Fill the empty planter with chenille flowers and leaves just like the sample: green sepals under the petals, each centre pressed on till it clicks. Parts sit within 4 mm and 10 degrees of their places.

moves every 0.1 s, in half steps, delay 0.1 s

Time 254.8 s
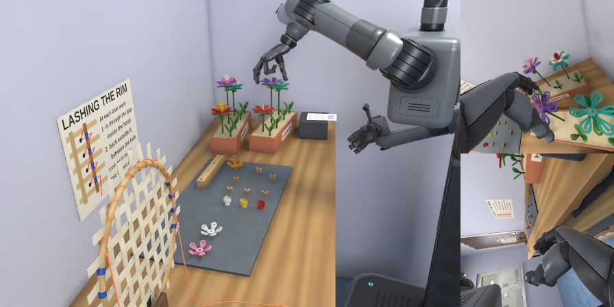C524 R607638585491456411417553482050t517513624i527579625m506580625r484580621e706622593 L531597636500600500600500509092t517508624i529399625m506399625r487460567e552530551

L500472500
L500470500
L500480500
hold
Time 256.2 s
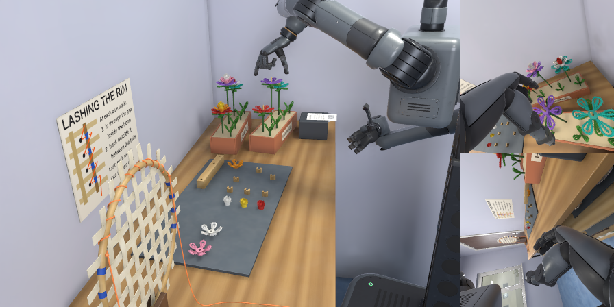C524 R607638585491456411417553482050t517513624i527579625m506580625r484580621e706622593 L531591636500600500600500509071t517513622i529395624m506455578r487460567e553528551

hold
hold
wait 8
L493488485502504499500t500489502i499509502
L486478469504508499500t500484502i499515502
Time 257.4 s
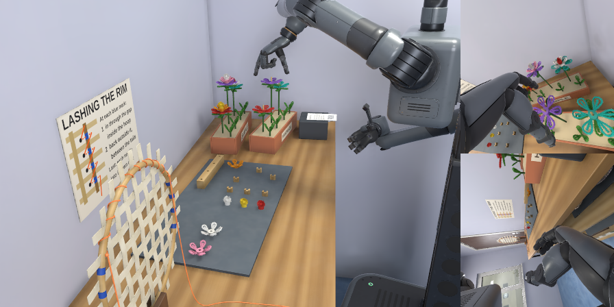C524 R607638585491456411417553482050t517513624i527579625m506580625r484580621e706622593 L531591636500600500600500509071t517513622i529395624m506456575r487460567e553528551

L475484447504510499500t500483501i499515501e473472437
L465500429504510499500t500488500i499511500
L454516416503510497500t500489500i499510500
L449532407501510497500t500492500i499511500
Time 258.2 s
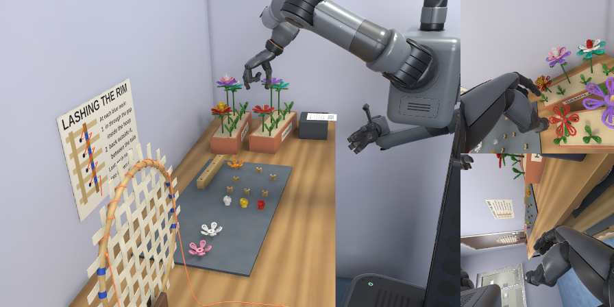C524 R606638585491456411417553482050t517513624i527579625m506580625r484580621e706622593 L513599603502600505600499493025t517481623i526422625m506456574r487460566e539526511

L454566416500508500500t500505501i500499500m500500501r500500501e493518427
L455568418500506500500
L458572421498506501500t500502500
L459578425498508501500
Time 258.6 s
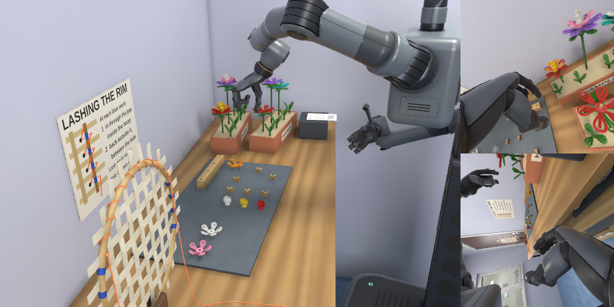C524 R607638585491456411417553482050t517513624i527579625m506580625r484580621e706622593 L503614585502600504599499488028t517484624i526423625m506456575r487460567e537531496

L461582431499510503500
L465586438497508503500
L474582454497508503500
L484570471497508503500
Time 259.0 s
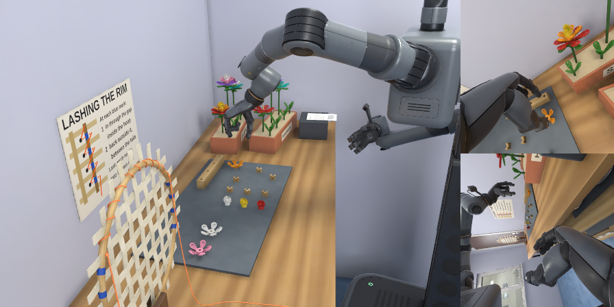C524 R607638585491456411417553482050t517513624i527579625m506580625r484580621e706622593 L496630571501600503598499482029t517485624i526423625m506456575r487460567e537537490

L492552488497506503500
L499536498496504501500e492510520
L501518502
hold
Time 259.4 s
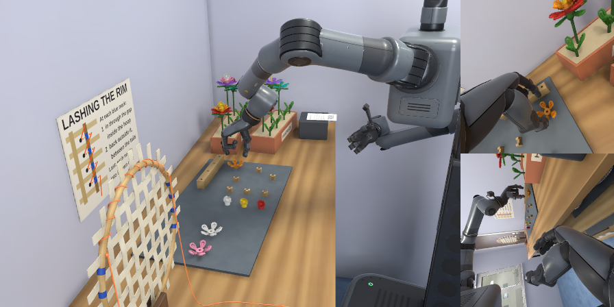C524 R607638585491456411417553482050t517513624i527579625m506580625r484580621e706622593 L494643567500600500597500477029t517485624i526423625m506456575r487460567e534542492

hold
hold
hold
hold
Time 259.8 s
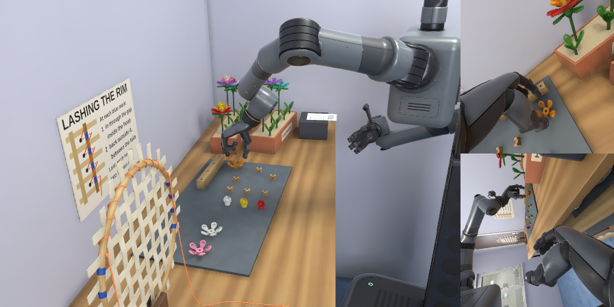C524 R607638585491456411417553482050t517513624i527579625m506580625r484580621e706622593 L494643568500600500597500477029t517485624i526423625m506456575r487460567e534542492

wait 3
L502512499
L503524501
L503528501
L501526502
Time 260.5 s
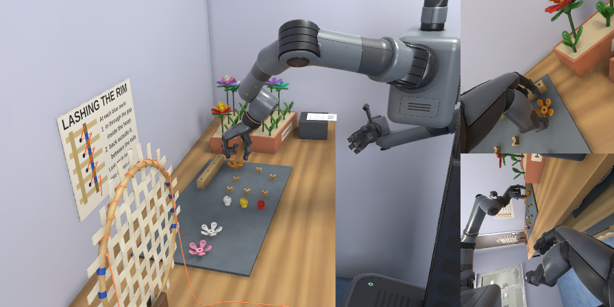C524 R607638585491456411417553482050t517513624i527579625m506580625r484580621e706622593 L494646568500600500597500477029t517485624i526423625m506456575r487460567e533544494

L500520500
L500512500
L500508500
hold
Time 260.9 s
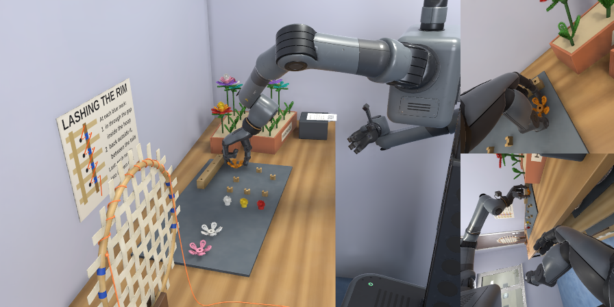C524 R607638585491456411417553482050t517513624i527579625m506580625r484580621e706622593 L494650568500600500597500477029t517485624i526423625m506456575r487460567e533546495

hold
hold
Lt500494500i500506500
Lt500489500i499511500
Lt500495500i500504500m500500499r500500499
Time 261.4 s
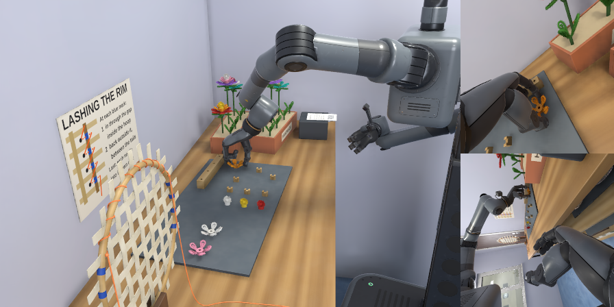C524 R607638585491456411417553482050t517513624i527579625m506580625r484580621e706622593 L494651568500600500597500477022t517481624i526428625m506456575r487460567e533546495

Lt500499500i500501500m500500501r500500499
Lt500497500i500503500r500500501
Lt500498499m500501500r500500501
Lt500495499i499507499m500500497r500500498
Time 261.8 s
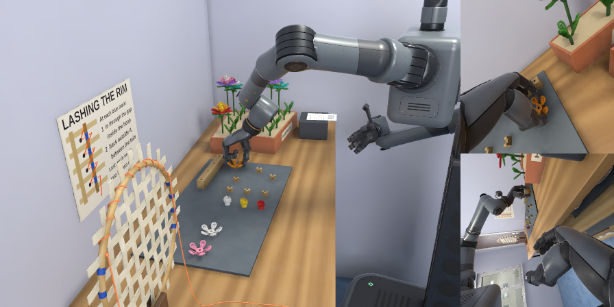C524 R607638585491456411417553482050t517513624i527579625m506580625r484580621e706622593 L494651568500600500597500477018t517478624i526431625m506456575r487460567e533546495

hold
Lt501494500i500506499m500500497r500500497
Li500504499m500500497r500500497
Lt501495499m500500497r500500497
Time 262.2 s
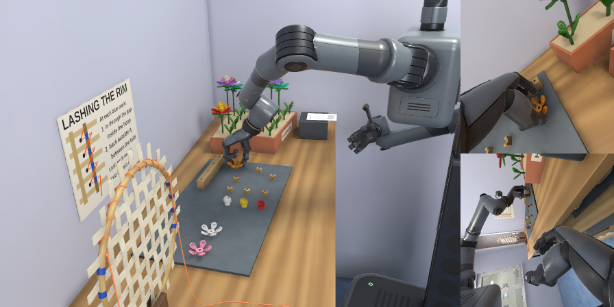C524 R607638585491456411417553482050t517513624i527579625m506580625r484580621e706622593 L494651568500600500597500477013t517475623i525434625m506456572r487460564e533546495

Lt500495499i499505499m500500497r500500497
Lt500496499i500504499m500500497r500499498
L502494499
L502484499
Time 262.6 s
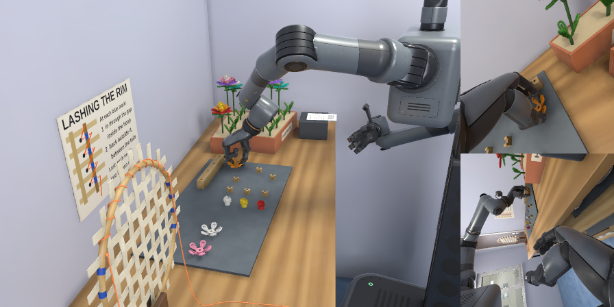C524 R607638585491456411417553482050t517513624i527579625m506580625r484580621e706622593 L494650568500600500597500477011t517474623i525435625m506456568r487459560e533545495

L500470500499500503500t501498500m500500501
L500456500499502503500i500502500r500500501
L505440509497508505500t500498500
L512430519494516508500t500498500m500500501
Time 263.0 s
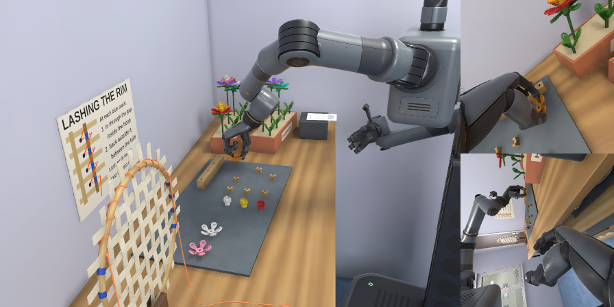C524 R606638585491456411417553482050t517513624i527579625m506580625r484580621e706622593 L495641568497600499597502474012t517474623i525435625m506456568r487459561e535541492

L524420536493520511500t500499500i500501500m500500502r500500501
L534416552492522513500r500500502e514456517
L542416564491522511500m500500502e512456530
L544422572492522509500t500500499m500500502r500501502e510462537
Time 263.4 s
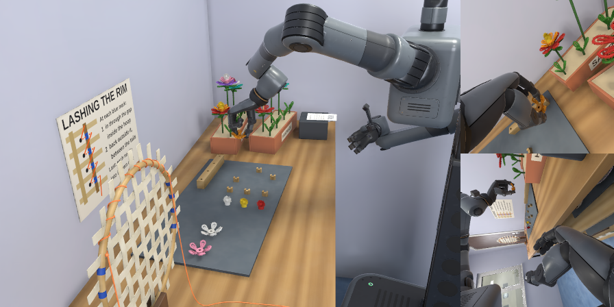C524 R607638585491456411417553482050t517513624i527579625m506580625r484580621e706622593 L501623579488599494591509459012t517474624i525435625m506456570r487459563e538532494

L548428577494520506500i500501500m500500502r500501502
L549434581493520504500m500500502
L550442585495522504500t500500501
L552450588496524501500r500500501
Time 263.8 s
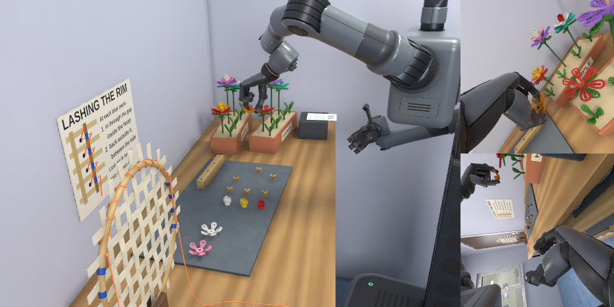C524 R607638585491456411417553482050t517513624i527579625m506580625r484580621e706622593 L512608596482598492582510444013t517475623i525435625m506456573r487460565e539525505

L550468583496524499500
L542492571497526497500
L527512550498524494500
L512524524500518494500m500500501
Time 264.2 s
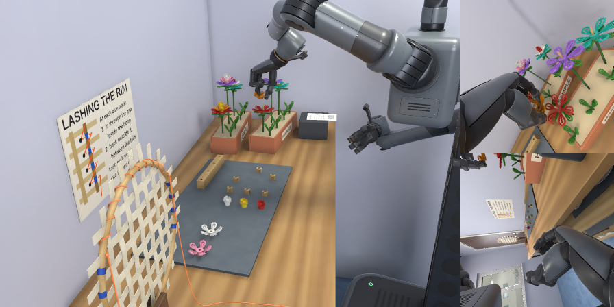C524 R607638585491456411417553482050t517513624i527579625m506580625r484580621e706622593 L520604611482598491572507431013t517476624i525435625m506456573r487460565e539525514

L502522508501510496500
L500510500
hold
hold
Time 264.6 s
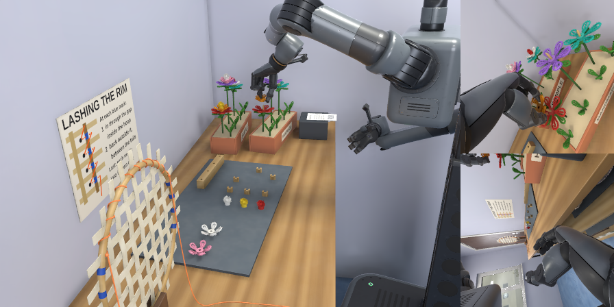C524 R607638585491456411417553482050t517513624i527579625m506580625r484580621e706622593 L521608613484598492568505426014t517476624i525435625m506456574r487460565e538528516

L500500500
hold
hold
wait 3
L504508501501500502500e504494507
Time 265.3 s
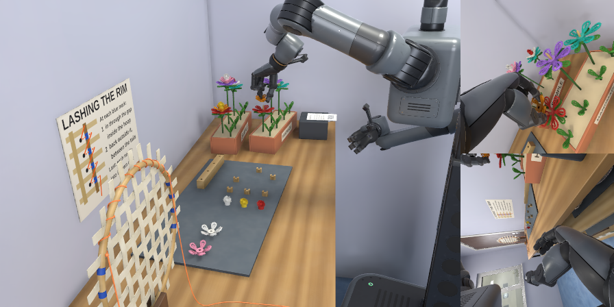C524 R607638585491456411417553482050t517513624i527579625m506580625r484580621e706622593 L521608613484598492568505427014t517476624i525435625m506456574r487460565e538528516

L507516502501500504500
L507512502501500504500
hold
hold
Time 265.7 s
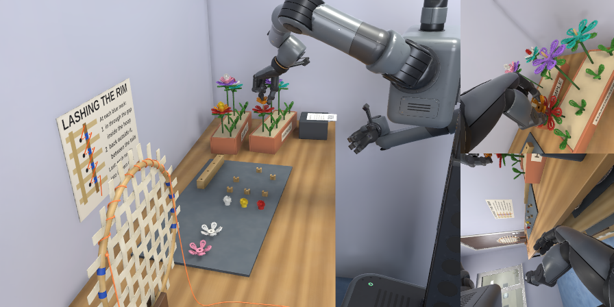C524 R607638585491456411417553482050t517513624i527579625m506580625r484580621e706622593 L522610613482598493568507427014t517476624i525435625m506456574r487460565e539527517

hold
L499502498
L499504498
L500506500
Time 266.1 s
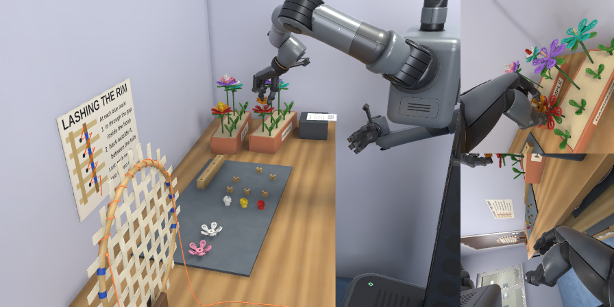C524 R607638585491456411417553482050t517513624i527579625m506580625r484580621e706622593 L522611613482598493568507427014t517476624i525435625m506456574r487460565e539527517

L500504500
L500504500
L500504500
L500504500
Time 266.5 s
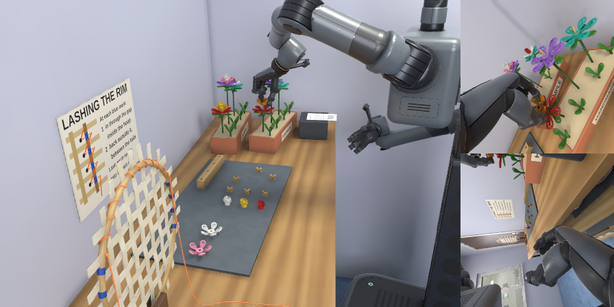C524 R607638585491456411417553482050t517513624i527579625m506580625r484580621e706622593 L522612613482598493568507427014t517476624i525435625m506456574r487460565e538528518

L498504501
L498506501
L498508501
L499508498
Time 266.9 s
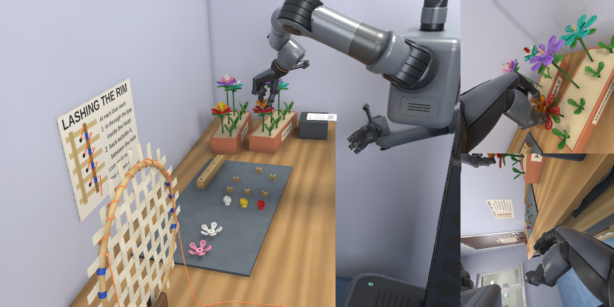C524 R607638585491456411417553482050t517513624i527579625m506580625r484580621e706622593 L522613613482598493568507427014t517476624i525435625m506456574r487460565e538529518

L499508498
L498510501
L498510501
L500508500
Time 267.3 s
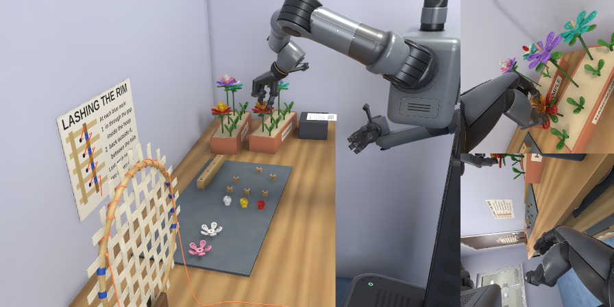C524 R607638585491456411417553482050t517513624i527579625m506580625r484580621e706622593 L521615613482598493568507427014t517476624i525435625m506456574r487460565e538529519

L500506500
L500500500
hold
hold
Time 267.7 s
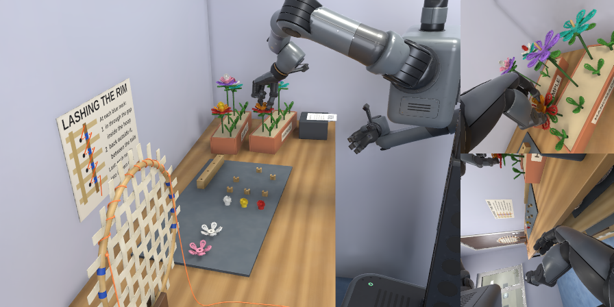C524 R607638585491456411417553482050t517513624i527579625m506580625r484580621e706622593 L521615613482598493568507427013t517476624i525435625m506456574r487460565e538530519

hold
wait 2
Li500500499
Li500500499
Lt500501500i500499500
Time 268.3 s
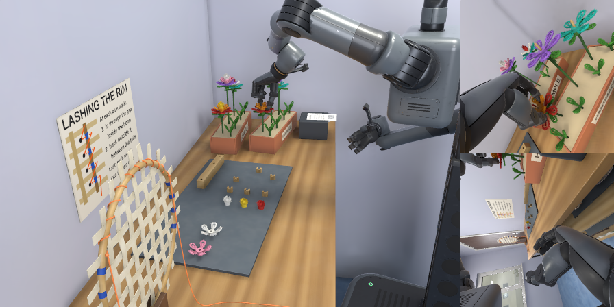C524 R607638585491456411417553482050t517513624i527579625m506580625r484580621e706622593 L521615613482598493568507427014t517476624i525435625m506456574r487460565e538530519

Lt500502500i500499501
Lt500503500i500498501
Lt500504500i500497500
L500500500t500507500i501492500
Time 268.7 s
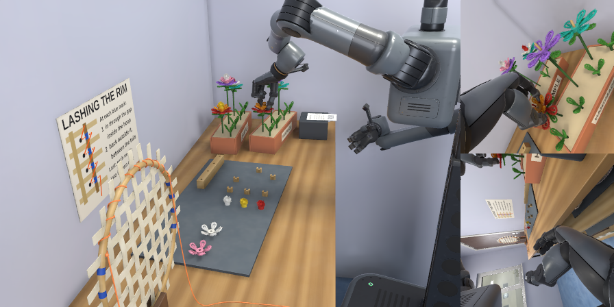C524 R607638585491456411417553482050t517513624i527579625m506580625r484580621e706622593 L521615613482598493568507427016t516477624i525433625m506456574r487460565e538530519

Lt500510499i501488499m500500501r500500501
Lt500509499i501488499
Lt501507499
hold
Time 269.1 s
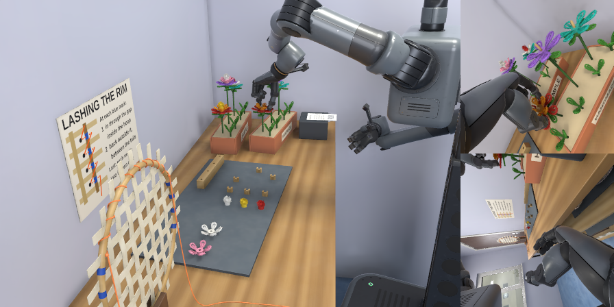C524 R607638585491456411417553482050t517513624i527579625m506580625r484580621e706622593 L521615613482598493568507427029t516485623i526423624m506456575r487460566e538530519

Lt500497501i500500501
Lt500491500i499506500m500500498r500500498
Lm500500497r500500497
hold
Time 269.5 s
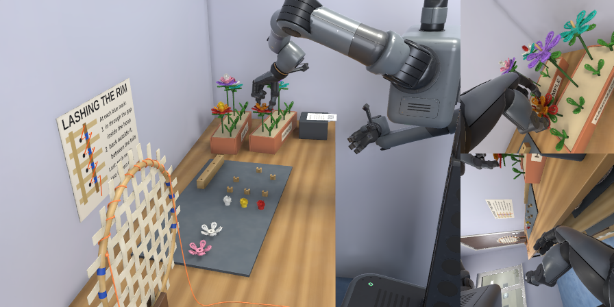C524 R607638585491456411417553482050t517513624i527579625m506580625r484580621e706622593 L521615613482598493568507427025t517482623i526424624m506456574r487460565e538530519

Li500503500m500500497r500500497
Lm500500497
Lt500501500r500499498
Lt499505501i500497501m500500505r500500505
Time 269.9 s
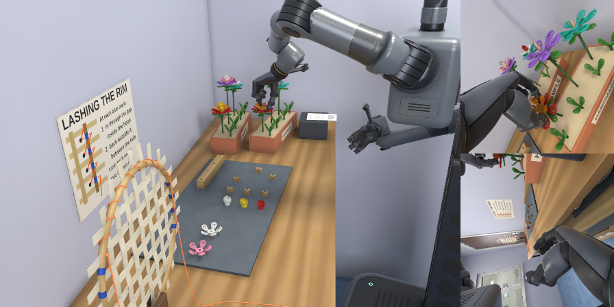C524 R607638585491456411417553482050t517513624i527579625m506580625r484580621e706622593 L521615613482598493568507427019t517478623i526428624m506456570r487460562e538530519

L500498500
L500484500t500508501i501494501
L496466499498496501500t500507500i500495500
L481454487494484500500t500503500i500497500
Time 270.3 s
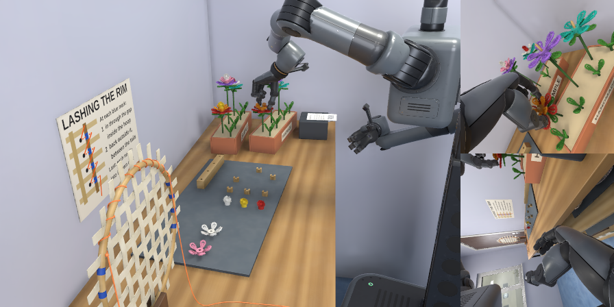C524 R607638585491456411417553482050t517513624i527579625m506580625r484580621e706622593 L521613613482598493568507427028t517484624i526424625m506456575r487460567e538528518

L462450468491472499500
L447460441491468499500t500498500i500501500
L441472416489468499500
L440486400491468499500t500499500
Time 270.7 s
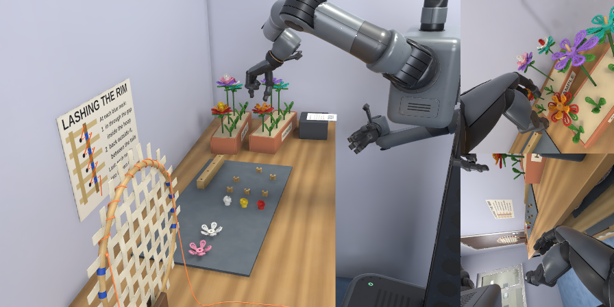C524 R607638585491456411417553482050t517513624i527579625m506580625r484580621e706622593 L513604603485598484581503442030t517486624i526422625m506456575r487460567e539525511

L445496396492472501500
L449502395492474502500e507494437
L453506393494474502500e511496436
L457512392496476501500e512504433
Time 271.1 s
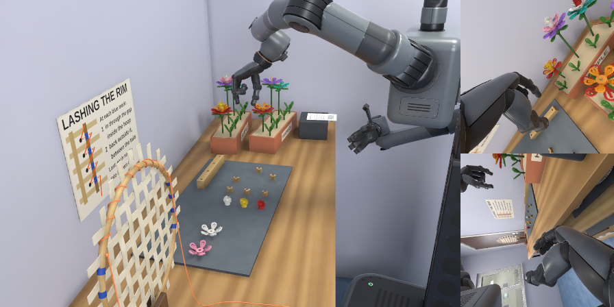C524 R607638585491456411417553482050t517513624i527579625m506580625r484580621e706622593 L501603580489597476592501461029t517485624i526423625m506456575r487460567e541524497

L458516390496478501500e512510433
L458518390496478501500
L461522391497478503500
L463524392497478503500
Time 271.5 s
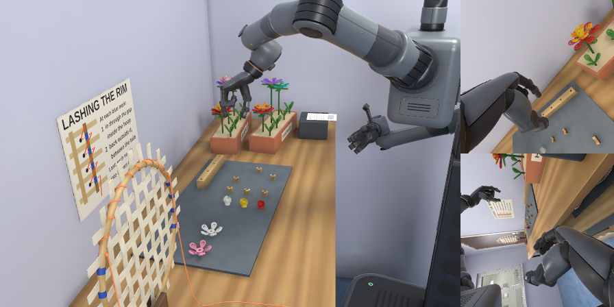C524 R607638585491456411417553482050t517513624i527579625m506580625r484580621e706622593 L492606555493596473597501477029t517485624i526423625m506456575r487460567e544527481

L465526392499478503500
L467528391501478502500
L469530390501476504500e525518448
L471534390501476504500e526520452
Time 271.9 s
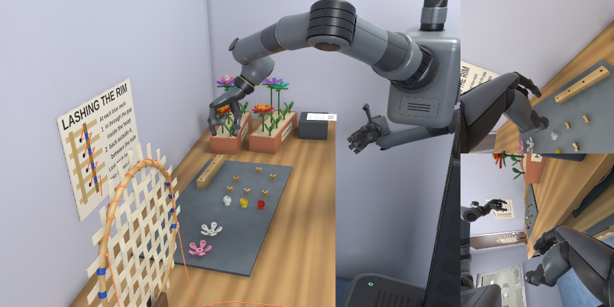C524 R607638585491456411417553482050t517513624i527579625m506580625r484580621e706622593 L485612531496596472600503494029t517485624i526423625m506456575r487460567e550532468

L473536391501478504500e529532447
L475538390503478503500
L477540390506476504500
L480546393508476506500
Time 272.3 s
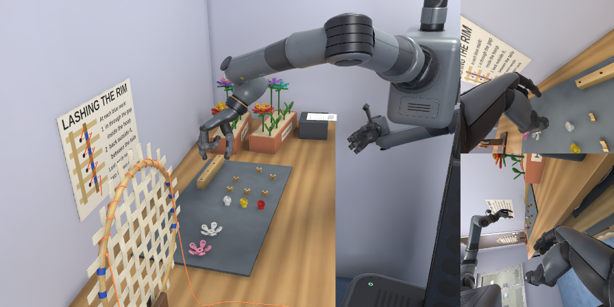C524 R607638585491456411417553482050t517513624i527579625m506580625r484580621e706622593 L480620510498596473599505509029t517485624i526423625m506456575r487460567e555537460

L483548394510474505500
L487554395514472504500
L492558397516470503500
L500558414520470504500
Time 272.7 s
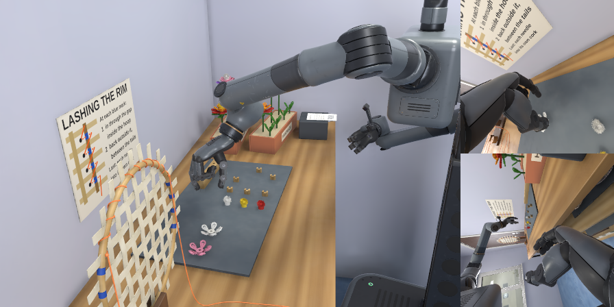C524 R607638585491456411417553482050t517513624i527579625m506580625r484580621e706622593 L476632484500599483594506532029t517485624i526423625m506456575r487460567e562543452

L505552437522474503500
L505538463520480502500
L505522482513488500500
L503510495506494500500
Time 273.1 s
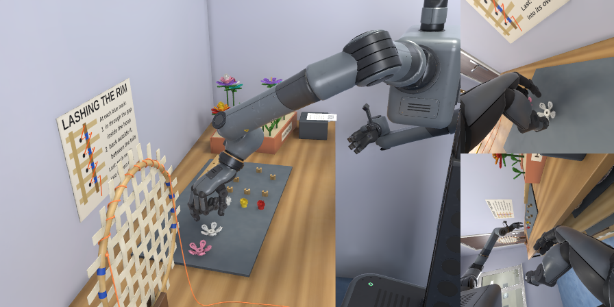C524 R607638585491456411417553482050t517513624i527579625m506580625r484580621e706622593 L476643472500600498587501549029t517485624i526423625m506456575r487460567e563544450

L502504499
hold
hold
hold
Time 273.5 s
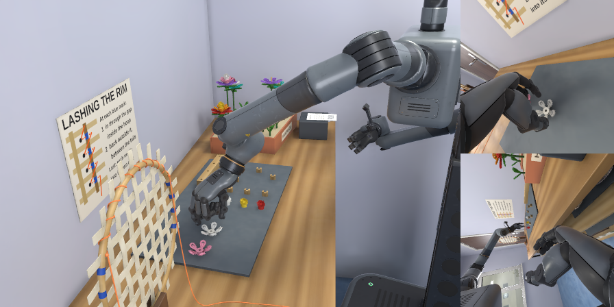C524 R607638585491456411417553482050t517513624i527579625m506580625r484580621e706622593 L477644472500600500586500551029t517485624i526423625m506456575r487460567e563544450

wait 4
L500512500502500499500
L501524502
L501526502
L500524500
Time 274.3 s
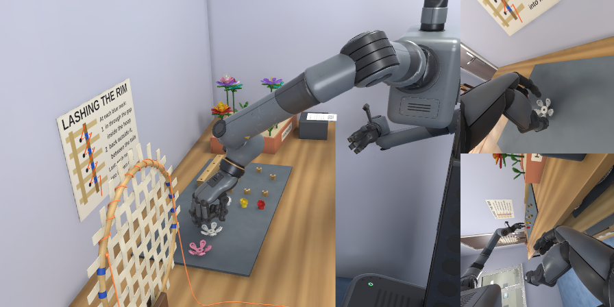C524 R607638585491456411417553482050t517513624i527579625m506580625r484580621e706622593 L477646472500600500586500550029t517485624i526423625m506456575r487460567e561544451

L500520500
L499514498
hold
hold
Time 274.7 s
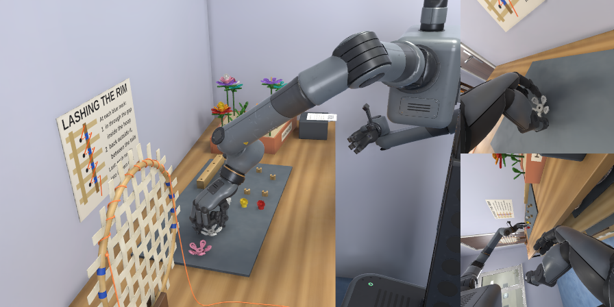C524 R607638585491456411417553482050t517513624i527579625m506580625r484580621e706622593 L477651472500600500586499551029t517485624i526423625m506456575r487460567e558545453

hold
Lt500494500i499506500
Lt500489500i499511500
Lt501496499i500504499m500500499r500500499
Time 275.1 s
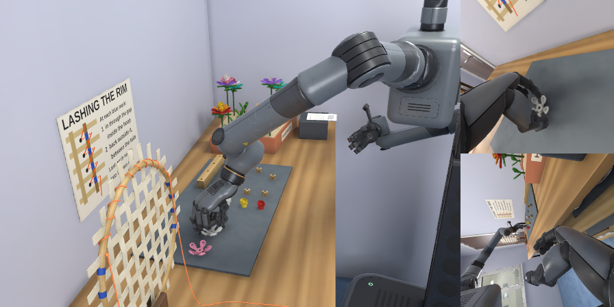C524 R607638585491456411417553482050t517513624i527579625m506580625r484580621e706622593 L477651472500600500586500551022t517480624i526428625m506456575r487460567e559545453

Li500502500
Lt500501500i500502500
Lt500496500i500506499m500500499r500500499
Lt500494500i500507499m500500497r500500497
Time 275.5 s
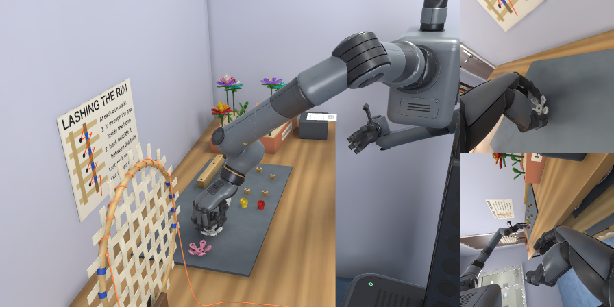C524 R607638585491456411417553482050t517513624i527579625m506580625r484580621e706622593 L477651472500600500586500550019t517479623i526431625m506456574r487460566e559545453

hold
Lm500500497r500500497
Lt500495499i499505499m500500497r500500497
Lm500500497
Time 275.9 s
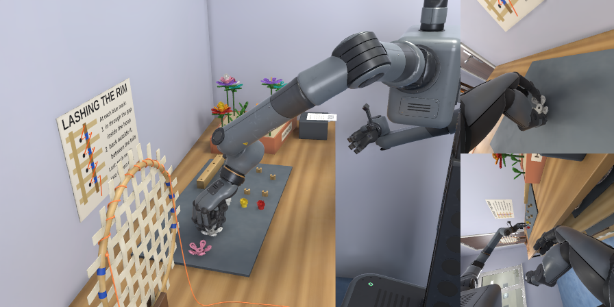C524 R607638585491456411417553482050t517513624i527579625m506580625r484580621e706622593 L477651472500600500586500550016t517477623i525434625m506456571r487460563e559545453

L500494500m500500497r500499498
L501484502
L499468503
L497454503500502500500
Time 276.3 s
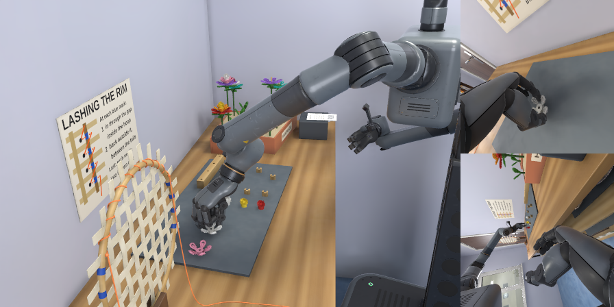C524 R606638585491456411417553482050t517513624i527579625m506580625r484580621e706622593 L476647472500600500586500550014t516476623i525434625m506456568r487459560e561545452

L490442514
L477434533500504500500
L470428558500510500500
L473424580499512503500
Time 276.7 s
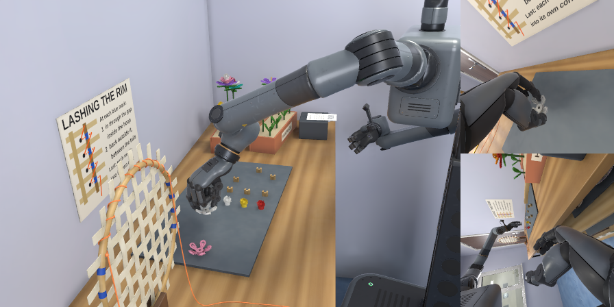C524 R607638585491456411417553482050t517513624i527579625m506580625r484580621e706622593 L472633479500600501588500547014t516476623i525434625m506456568r487459560e563543451

L483426596499514503500
L491430602499516503500
L498436606499516503500
L503440608499516503500
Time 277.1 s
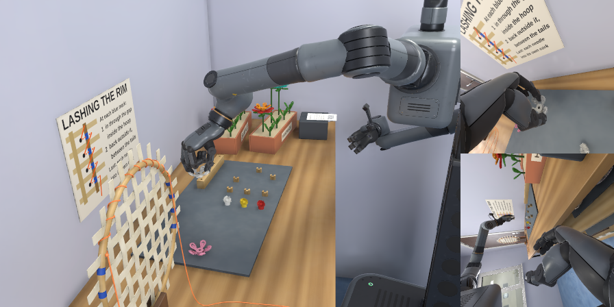C524 R607638585491456411417553482050t517513624i527579625m506580625r484580621e706622593 L470619498498600500593502538014t516476623i525434625m506456568r487459560e560541453

L510444610499518503500
L514448613499518503500
L517452612499518503500
L520454613499520504500
